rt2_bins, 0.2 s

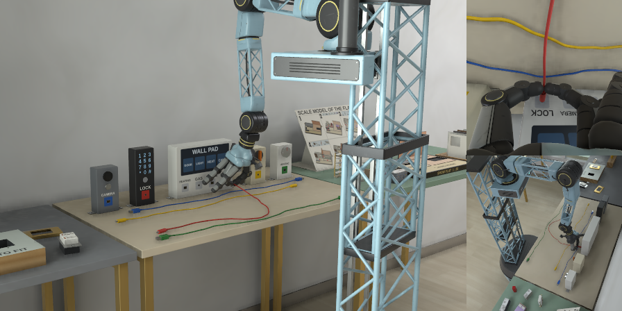R 601 -136 33, 37 -1 -93, 15 99 5, 1, tips 0 -14 159, 30 125 157, 0 10 161, -30 121 160. Base. Camera -912 1798 638, 60 -77 -20, -79 -62 1

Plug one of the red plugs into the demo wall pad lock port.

0 131 128 129 128 128 128 255 128 139 122 128 123 132 128 112 118 128 122 133 128 128 128
